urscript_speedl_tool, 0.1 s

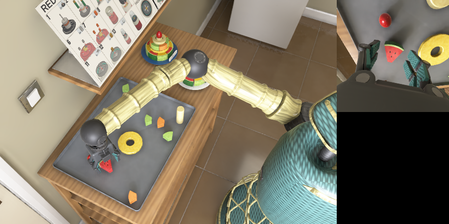R -231 1118 498, 1 100 1, 80 -1 60, 72. Camera 2036, 1 84 54, 100 -1 0

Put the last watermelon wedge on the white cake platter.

speedl(in_tool([0.000, -0.002, 0.024, 0.00, 0.00, 0.00]), a=5)
rq_move(90)
